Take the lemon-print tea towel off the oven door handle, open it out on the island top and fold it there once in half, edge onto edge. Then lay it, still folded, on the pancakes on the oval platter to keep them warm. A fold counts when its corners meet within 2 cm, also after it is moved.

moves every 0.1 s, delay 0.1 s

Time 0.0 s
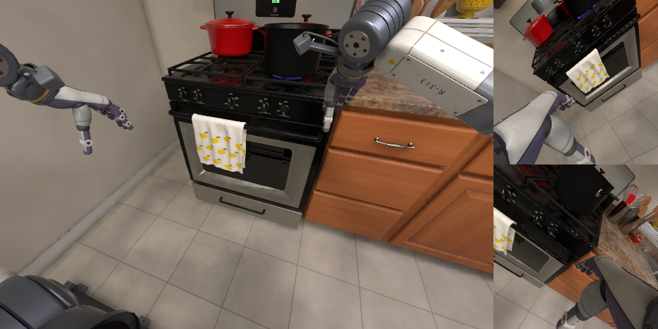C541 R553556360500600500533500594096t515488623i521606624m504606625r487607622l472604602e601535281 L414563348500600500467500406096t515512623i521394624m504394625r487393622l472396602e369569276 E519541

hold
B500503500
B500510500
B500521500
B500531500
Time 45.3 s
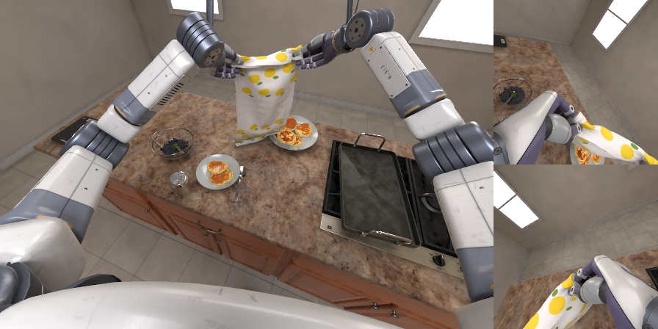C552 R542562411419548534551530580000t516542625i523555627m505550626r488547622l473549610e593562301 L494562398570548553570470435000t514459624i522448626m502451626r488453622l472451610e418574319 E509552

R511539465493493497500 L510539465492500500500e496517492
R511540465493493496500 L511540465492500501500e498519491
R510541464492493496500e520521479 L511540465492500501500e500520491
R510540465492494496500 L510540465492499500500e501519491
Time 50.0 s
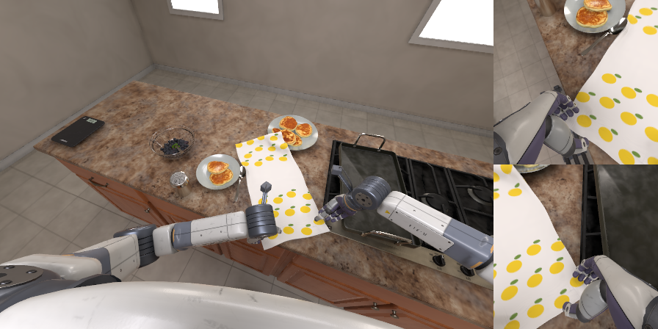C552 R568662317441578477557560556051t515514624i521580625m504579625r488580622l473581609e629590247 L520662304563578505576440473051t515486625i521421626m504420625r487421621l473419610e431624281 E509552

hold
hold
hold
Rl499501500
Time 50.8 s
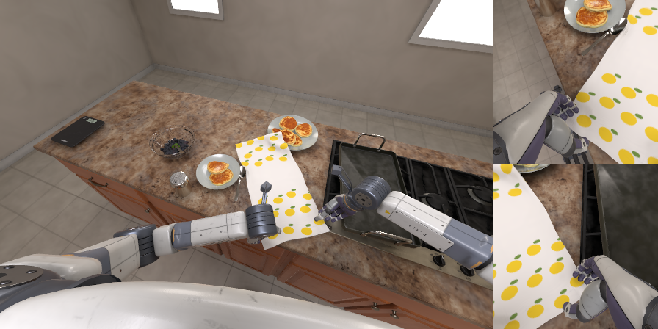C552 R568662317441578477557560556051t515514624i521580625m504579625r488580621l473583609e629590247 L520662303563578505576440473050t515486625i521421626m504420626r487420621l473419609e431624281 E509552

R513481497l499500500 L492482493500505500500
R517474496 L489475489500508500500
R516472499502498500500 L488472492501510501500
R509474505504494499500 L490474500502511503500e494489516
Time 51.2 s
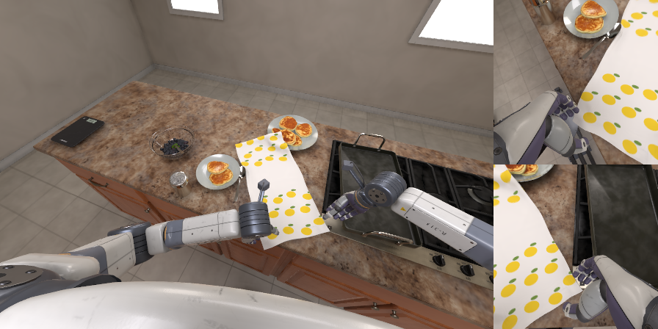C552 R573653316441578478557559557051t515514624i521580625m504579625r488580621l472582609e632585244 L516653300563578499573440466050t515486625i521421626m504420626r487420621l473419609e428623282 E509552

R502479512505490497500l501499500 L493479509504512505500e499487522
R496485517507487496500 L496485517505512507500e502486523
R491489520509484495500 L498489522506512508500
R489491521509484495500 L499491523506513508500
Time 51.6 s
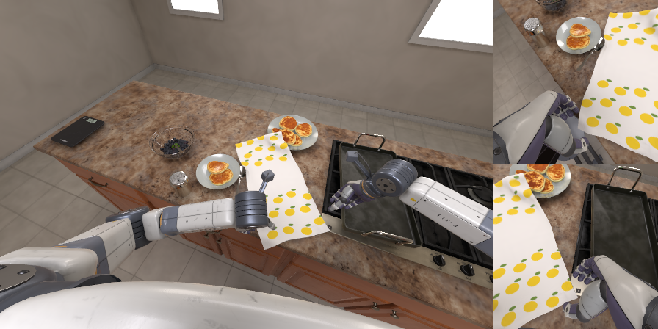C552 R574645321449582476550551570051t515514624i521580625m504579625r488580621l473582609e633582245 L513645304556583494570449451050t515486625i521421626m504420626r487420621l473419609e427618290 E509552

R488491521509484495500 L500491523506513508500
R488491520509484495500 L499490524506512508500
R487490521509484495500 L499491524506512508500
R487491521509484496500 L499491524506513508500
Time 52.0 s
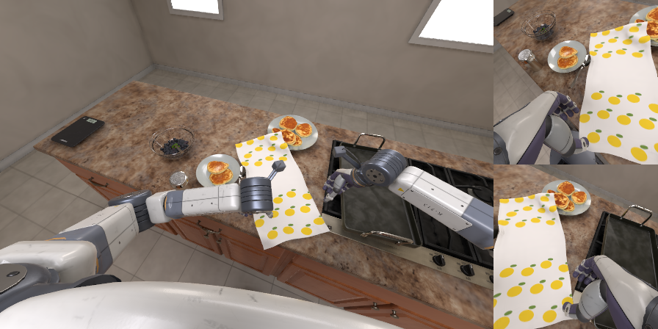C552 R569641330461589476534538586051t515514624i521580625m504579625r488580621l473582609e630583252 L513641314544589492565462434050t515486625i521421626m504420626r487420621l473419609e429611299 E509552

R488491521510484496500 L499491523506513508500e501480519
R489491520510484495500 L499491523506512508500
R488491520509484495500 L500491523507512508500
R488491521509484495500 L500491524507512508500
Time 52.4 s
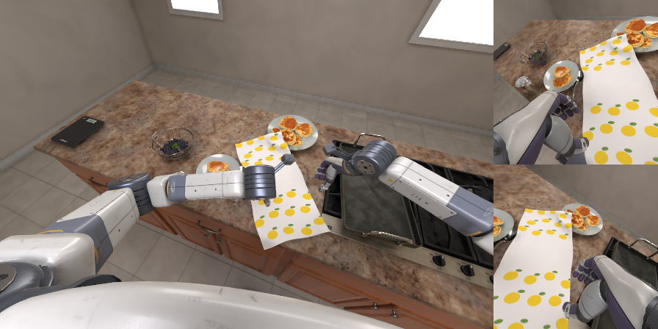C552 R565638339473594481514523596051t515514624i521580625m504579625r488580621l473582609e627584258 L512638324532595493555476420050t515486625i521421626m504420626r487420621l473419609e429603306 E509552

R488491521509484496500 L499491523506513508500
R489491520509485496500 L499491523506513507500
R488491520510485495500 L499491523506512507500
R488491520510484495500 L499491523507512508500e499480512
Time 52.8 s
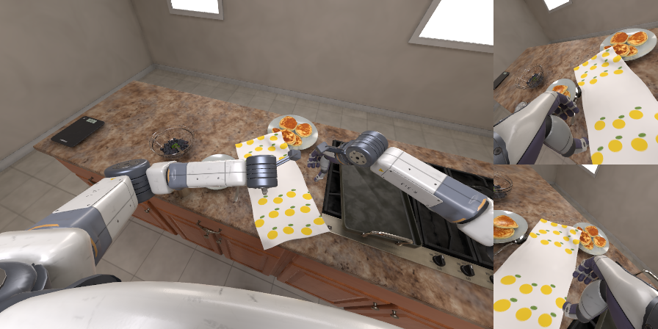C552 R561634347481597487495512599051t515514624i521580625m504579625r488580621l473582609e624584264 L511634333521598497542488410050t515486625i521421626m504420626r487420621l473419609e430596311 E509552

R490493518508486496500 L499492520506511507500
R493495513506490497500 L499494515504508505500
R495496508504494498500 L500497509502505503500
hold
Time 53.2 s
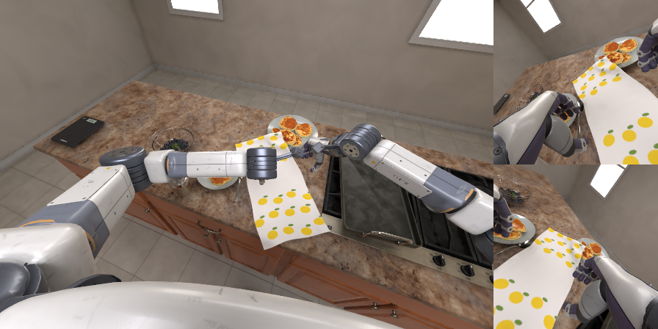C552 R557631355490599497474500597051t515514624i521580625m504579625r488580621l473582609e621584269 L510631342511599502528499404050t515486625i521421626m504420626r487420621l473419609e429590315 E509552

L500499500
hold
L500500500
R500506503 L500506504
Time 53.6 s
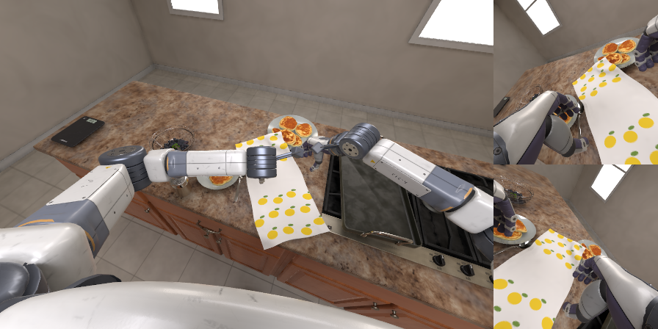C552 R556631356490600498473500596051t515514624i521580625m504579625r488580621l473582609e621583270 L510631343510599503527500404050t515486625i521421626m504420626r487420621l473419609e429589316 E509552

R499516509 L499516511500501500500
R498528516500501501500 L499528518
R497538522500502501500 L498538525500502500500
R496544525500503500500 L498544530501503500500e500508496
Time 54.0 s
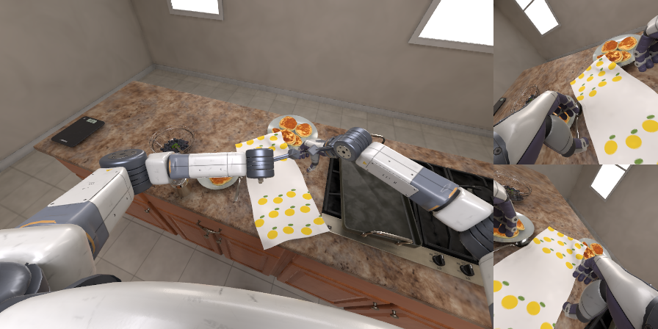C552 R556639360489599497474500597051t515514624i521580625m504579625r488580621l473582609e618586271 L510639348510599502526500403050t515486625i521421626m504420626r487420621l473419609e429591315 E509552

R496547526500503500500 L497546531e503508496
R497547524 L497546529501502500500e507510496
R498545522500502500500 L498545525500502500500e509511495
R498540516 L499540519500502499500e510511495
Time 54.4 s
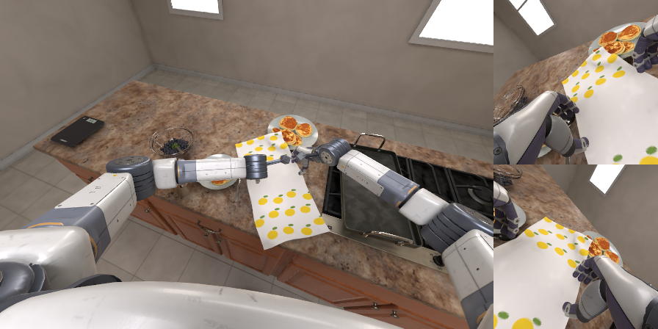C552 R554658371489599497477500597051t515514624i521580625m504579625r488580621l473582609e608593277 L509658361510600503522500402050t515486625i521421626m504420626r487420621l473419609e430594313 E509552

R499535508 L500535510e509511494
R500527502501501500500 L500527503
R500519500 L500519500
R500511500 L500510499
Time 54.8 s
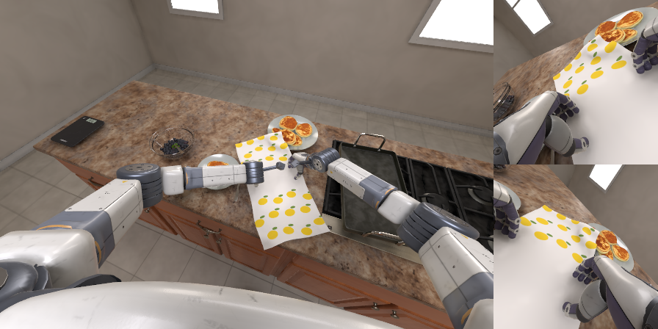C552 R554672374489599497479500598051t515514624i521580625m504579625r488580621l473582609e599598280 L509672365510599502521500402050t515486625i521421626m504420626r487420621l473419609e434599310 E509552

L500505500
R501503499500500499500
Rt500501500m500501501 Lm500501500
hold
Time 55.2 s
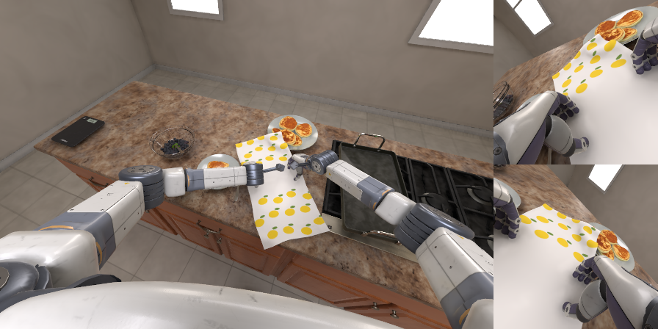C552 R554674375489599499479499598051t515514624i521580625m504579625r488580621l473582609e598600281 L509673365511599503521501402050t515486625i521421626m504420625r487421621l473419609e435600311 E509552

hold
Rt499501500 Li500500499
R500504500m499501501
hold
L500504500t500500499
R501504500t500501500
Rt500501501
hold
Rm500502501 L500504499m501500501
L500505499
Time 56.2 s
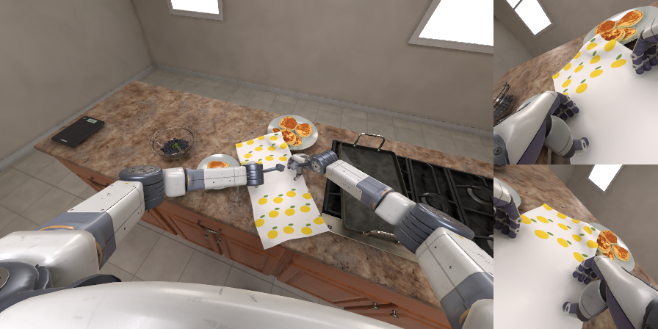C552 R554673375489599499479499598050t515515625i521580625m504579625r488580621l473582609e598600281 L509673365510599503521501402050t515486624i521421625m504421625r487421621l473419609e435600311 E509552

R501505500 Lt499499501
Lm500500501
hold
Rt500500499m500502501
L500505500
hold
Rt500505500i500496500m500496500r500495500l500495500 Lt500495500i500504501m500505501r500505500l500503500
Rm500495500 Lm500505500
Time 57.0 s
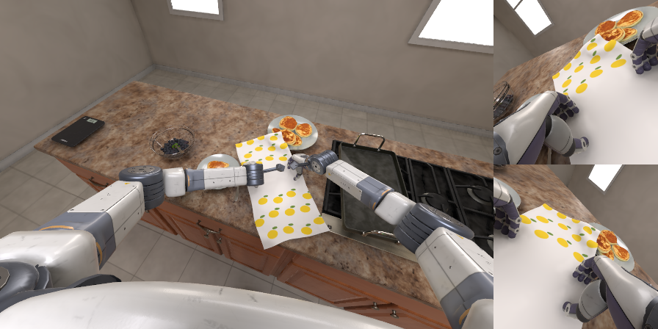C552 R554674375490599499479499598050t515514624i521580625m504579625r488580621l473581609e598600281 L509673365510599503521501402049t515485625i521421625m504421625r487421621l473419609e435600311 E509552

Ri500495500r500495500l500495500 L500504500i500505500m500505500r500505500l500504500
Rt500504500i500496500m500496500r500495500l500495500 Lt500495500i500506500m500505500r500505500l500504500
Rt500504500i500496500m500496500r500495500l500495500 Li500506500m500505500r500505500
Rt500504500i500496501m500496501r500495500l500495500 Lt500495500i500505500m500504500r500504500l500504500
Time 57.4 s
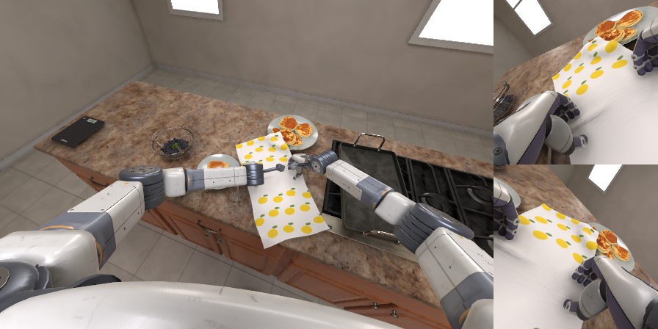C552 R554674375490599499479499598040t515519624i521574625m504573625r488573621l473574609e598600281 L509673365511599503521501402038t515481625i521428626m504427625r487428621l473424609e435600311 E509552

Rt500504500i500496501m500496501r500495500l500495500 Lt500495500i500506500m500504501r500504500l500504500
Rt500505500i500495500m500496501r500495500l500495500 L499505500t500495500i500506500m500504501r500504500l500504500
Ri500493500m500496501r500495500l500495500 Lt500494500i500506500m499504501r500504500l500504500
Rt499505500i500493500m500496501r500495500l500495500 L499504500t500494499i500506499m499505500r500504500l500505500
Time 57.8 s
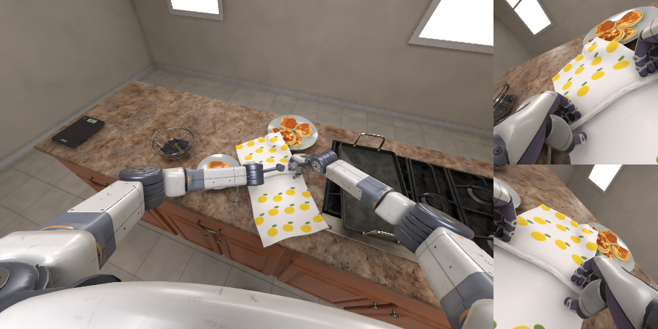C552 R554674375490599499479499598030t516523624i521568626m504568625r488567622l473568609e598600281 L509673365511599503521501402027t515476625i521435626m505433625r488433621l472429609e435600311 E509552

Rt499505500i500494500m500496500r500495500l500495500 Lt500494499i500506499m500505500r500504500l500505500
Rt500505500i500493499m500495500r500495500l500495500 Lt500495500i500506500m500505500r500504500l500506500
Rt500505500i500493500r500495500l500495500 Lm500504500r500504500l500506500
R501504499t500506500m500496501r500495500l500495500 L500505500t500496500i500505500m500504501r500504500l500506500
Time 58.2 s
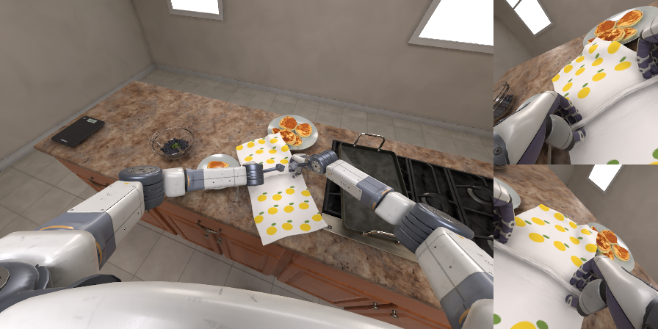C552 R554674375490599499479499598018t515527625i521560625m504561625r488561622l473561609e598600281 L509673365511599503521501402015t515470624i521441626m504440625r488438621l472435610e435600310 E509552

Rt500506500i500494500m500496501r500495500l500495500 Lt500494500i500506500m500504501r500504500l500506500
Rt500507499i500493499m500496500r500495500l500495500 L499504500t500494500i500506500m500504501r500504500l500506500
Rt500507499i500492499m500495500r500495500l500495500 Lt500494499i500507499m500504500r500504500l500506500
Rt500504499i500492498m500496500r500495500l500495500 Lt499493499i500507498m500505500r500504500l500506500
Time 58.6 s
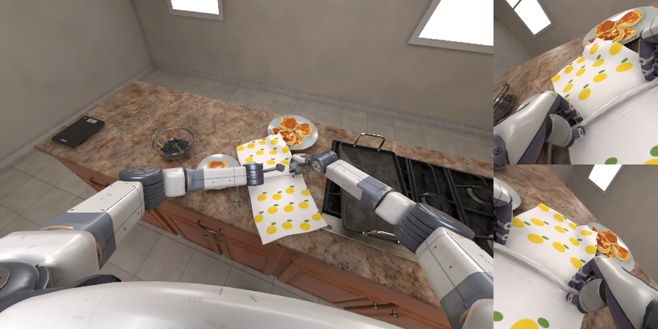C552 R554673375489599499479499598010t516531625i521555626m504556625r488555622l473555609e598599281 L509673365511599503521500402006t516467625i521446626m504445625r488443621l472443610e435600311 E509552

R501505500t499502499i500497499m500496500r500495500l500495500 Lt499497499m500505500r500504500l500506500
Rm500496500r500495500 Lm500505500r500504500l501505499
Rm500496501 Li499502499m500503500r500504500
Rm500496501l500499500 Lt500484495i498507497m500502498r500505500
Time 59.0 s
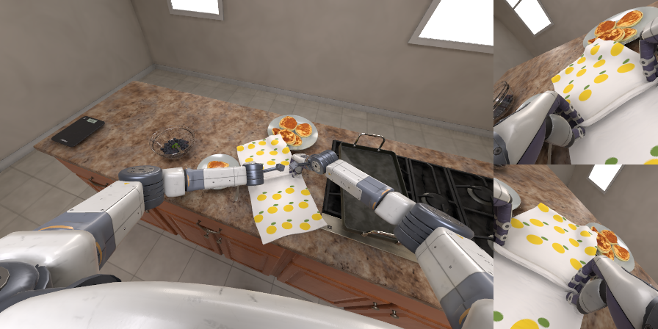C552 R554673375489599498479499598005t516531625i522552626m504551625r488549622l473550609e598599281 L509673365511599503521501402003t516467625i522449626m504450625r488449621l472450609e435600310 E509552

Lt502472490i498513495m501505497
Rt501515496i499493497m500499498 Lt504464484i498519492m501507496
Rt502527491i498486495m500496497 Li498519491
Rt503535485i498482492m500493496 Li498520491m500509496
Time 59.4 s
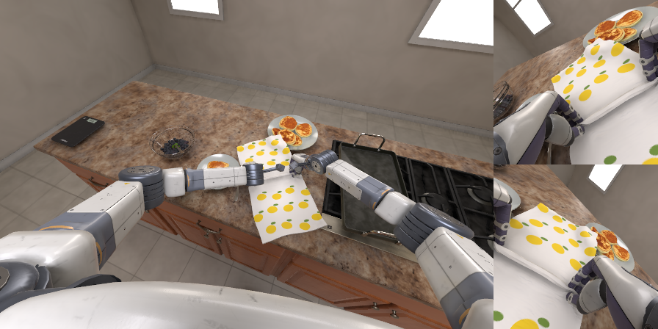C552 R554673375489599499479499598004t516531625i521551625m504549625r488547622l473549609e598599281 L509673365511599503521500402001t516464625i521448626m505449625r488452621l473451609e435600310 E509552

Lt503466484
Rt504533485i499482492m501491496
Rt504534485i499481491 Li498521491
L499505500
Rm501491495 Lm501509495
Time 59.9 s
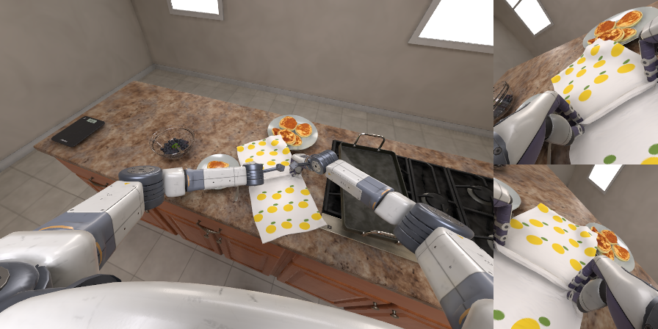C552 R554673375489599498479499598000t515534624i520551626m504549625r488547622l473549609e598600281 L509673365511599503521501402000t516463625i521448626m504449625r488453621l473451609e435600311 E509552

Rt504534484i499480491m501490495 Li499521490
Rm500490495 Lt504466484
Lm502509496
hold
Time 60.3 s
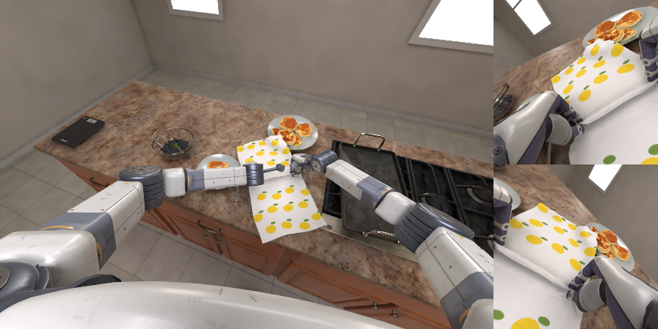C552 R554673375489599498479499598000t516534625i520550626m507549625r488547622l473549609e598599281 L509673365511599503521501402000t516463625i520448626m503450625r488453621l473451609e435600310 E509552

Rt503535484
Li498522490
hold
hold
hold
L499504501
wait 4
L500505501
hold
hold
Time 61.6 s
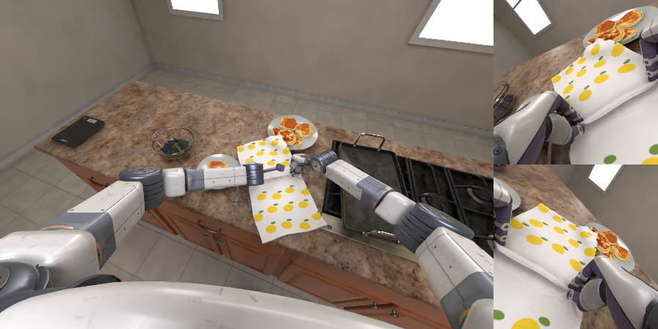C552 R554673375489599498479499598000t516534625i520550626m504549625r488547622l473549609e598599282 L509673365511599503521501402000t517463625i522448626m505449625r488453621l473451609e435600311 E509552

R501495500 L499495500
R501484500 L499484500
R501470501m501490495 L500470501
R501460500 L501460500e492484509
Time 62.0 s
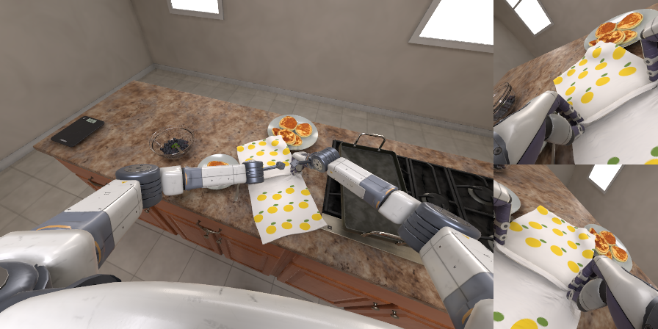C552 R554670374490599498479500598000t516535625i520550626m504549625r488547622l473549609e599598280 L509670364510599502521500402000t517463625i522448626m505449626r488453621l473451609e434599310 E509552

R500455499 L500456499e492481510
R500457499 L500457500e494483509
R503458502 L502459503e497483509
R505459503 L504460507e500482510
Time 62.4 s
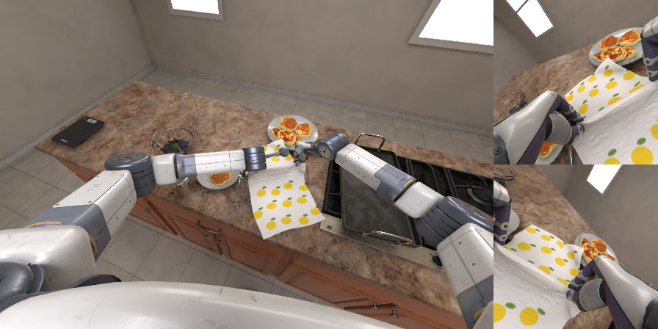C552 R554653374490599498479499598000t517535625i520550626m507549625r488547622l473549609e606592281 L509653365511599503521500402000t517463625i522448626m505449626r488453621l473451609e430593314 E509552

R508460504502502500500 L508461510502503500500e502482510
R511463504504506500500 L511463513504506500500
R514466504506509500500 L513465516507509500500
R514469504509511500500 L516468520509511500500
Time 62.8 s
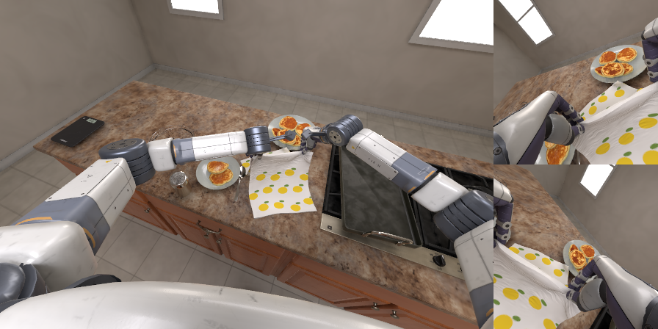C552 R558634376490599503485496599000t516535625i520550626m507549626r488547622l473549609e610586280 L513635369511599506515504401000t517463625i522448626m505449626r488453621l473451609e431585318 E509552

R515472505510512499500 L518471524510512500500
R517475506509512499500 L519474525509512499500
R518475507509512500500 L520475526509512499500e507486506
R519474507509512500500 L520474526510512499500e508483507
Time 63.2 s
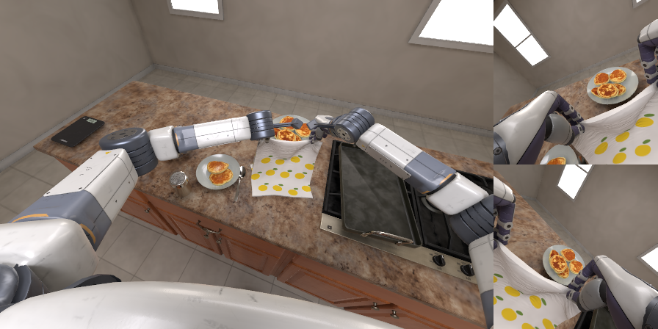C552 R565622379493598518502482598000t516535625i520550626m507549626r488547622l473549609e615583277 L521622380513598517498518402000t517463625i522447626m505449626r488453621l473451609e433580321 E509552

R518475506509512499500 L519475525510512499500
R519474507509512499500 L519475525509512499500
R519475507509512499500 L519474526509512499500
R518476507509512499500 L518475526509512499500
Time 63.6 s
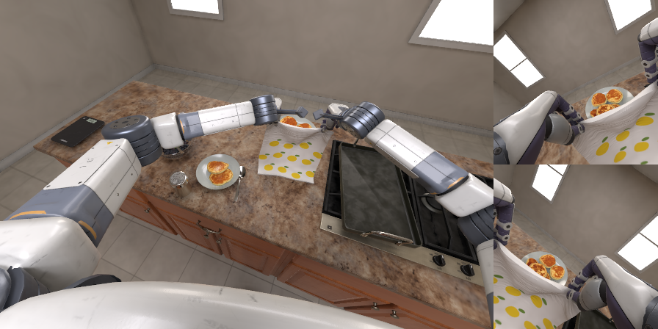C552 R573611382498595532519469593000t516535625i520550626m507549626r488547622l473549609e617582275 L529611391518594528481531407000t517462625i522447626m505449626r488453621l473451609e437573323 E509552

R514481505507510499500 L515480521508509499500
R510487504505507500500 L510487513506506500500
R505493502503503500500 L505493506
L501498502
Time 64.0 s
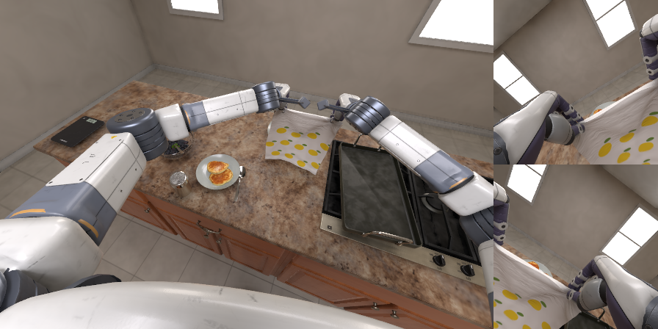C552 R579604384503592540530461587000t516535625i520550626m507550626r488547622l473549609e617582275 L535604399522591534470540413000t518462625i522447626m505449626r488453621l473451609e441570324 E509552

L499500500500500499500
hold
hold
R500500500
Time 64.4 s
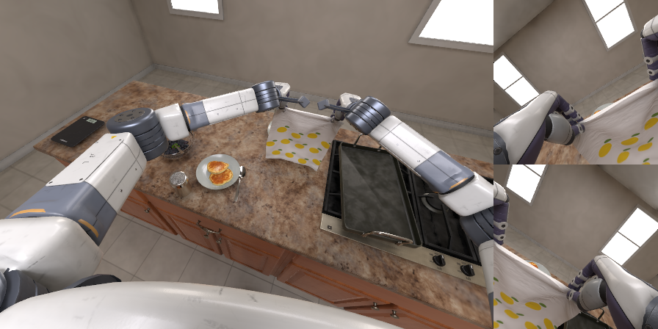C552 R579603385503591541530460587000t516535625i520550626m507550626r488547622l473549609e617582275 L535603400523591535470540414000t518462625i522447627m505449626r488453621l473451609e442570325 E509552

L500501500
hold
hold
hold
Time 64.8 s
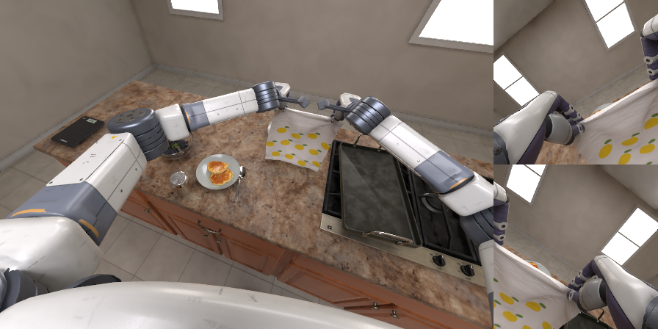C552 R579603385503591541530460587000t516535625i520550626m507550626r488547622l473549609e617582275 L535604400523591535470540414000t518462625i522447627m505449626r488453621l473451609e442570325 E509552

hold
hold
hold
hold
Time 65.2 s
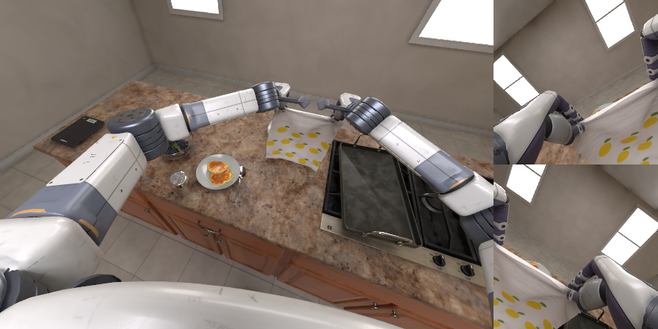C552 R579603385503591541530460587000t516535625i520550626m507550626r488547622l473549609e617582275 L535604400523591535470540413000t518462625i522447626m505449626r488453621l473451609e442570325 E509552

hold
hold
hold
hold
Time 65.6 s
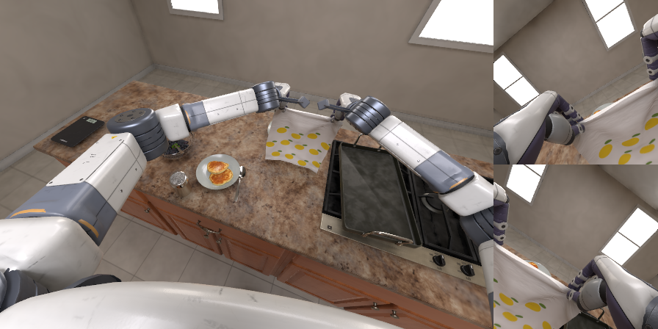C552 R579603385503591541530460587000t516535625i520550626m507550626r488547622l473549609e617582275 L535604400523591535470540413000t518462625i522447626m505449626r488453621l473451609e442570325 E509552

hold
hold
hold
hold
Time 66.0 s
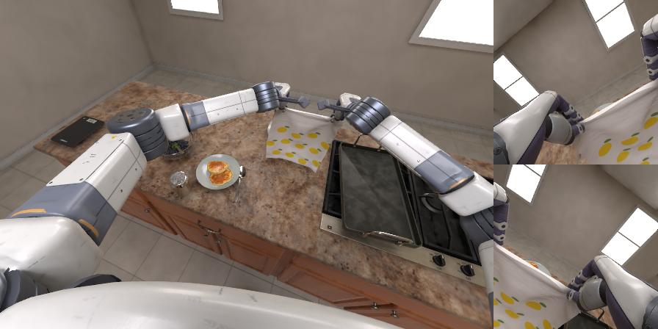C552 R579603385503591541530460587000t516535625i520550626m507550626r488547622l473549609e617582275 L535604400523591535470540413000t518462625i522447626m505449626r488453621l473451609e442570325 E509552

hold
hold
hold
hold
